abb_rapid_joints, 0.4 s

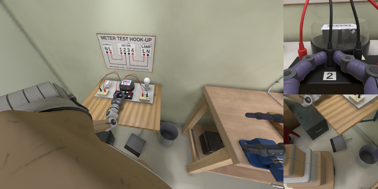R joints 119 46 -103 113 -38 36 -171, 355 -93 399, -6 73 -68, 98 -7 -16, 126, tips 0 -74 146, 0 74 147. L joints -4 25 -18 54 53 14 141, 399 592 60, 83 56 2, 56 -83 0, 5, tips 0 10 145, 0 -12 145. Torso joints 595. Base. Camera 75 53 647, 52 47 -71, 67 -75 0
T_ROB_R: MoveAbsJ [119.5,46.5,-103.5,112.7,-38.3,36.5,-171.4], vmax, fine, tool0;
T_ROB_R: g_MoveTo 126.1;
T_ROB_R: Set_thumb [0.0,-74.4,146.1];
T_ROB_R: Set_index [0.0,73.6,146.7];
T_ROB_L: MoveAbsJ [-4.0,24.6,-17.9,54.0,52.6,13.6,141.4], vmax, fine, tool0;
T_ROB_L: g_MoveTo 5.4;
T_ROB_L: Set_thumb [0.0,10.5,145.0];
T_ROB_L: Set_index [0.0,-11.6,145.5];
Set_torso [595.5];
Set_base [0.0,0.0,0.0];

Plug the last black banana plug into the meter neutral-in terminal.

T_ROB_R: MoveAbsJ [119.6,46.6,-103.4,113.0,-38.3,36.4,-171.3], vmax, fine, tool0;
T_ROB_L: MoveAbsJ [-5.2,25.4,-18.2,56.6,52.5,12.0,140.8], vmax, fine, tool0;
T_ROB_L: g_MoveTo 0.0;
T_ROB_L: Set_thumb [0.0,-13.4,131.5];
T_ROB_L: Set_index [0.0,23.0,124.5];
Set_base [0.0,0.1,0.0];
